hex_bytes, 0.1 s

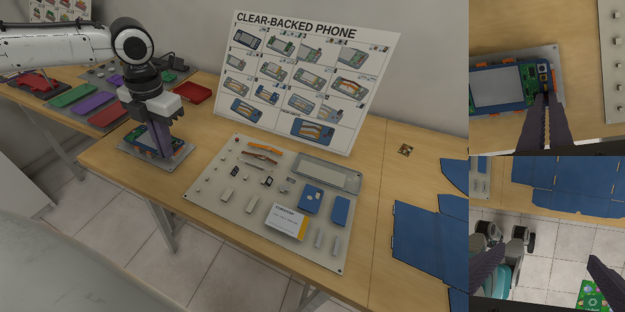R 367 87 -39, 0 100 0, 88 0 -47, 128. L -170 396 401, 0 100 1, 88 0 -47, 7. Base. Head 28 46. Camera 1286, 0 72 70, 100 0 0

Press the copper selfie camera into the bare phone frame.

800800800800800800000800800800800800800FFF800800800800800
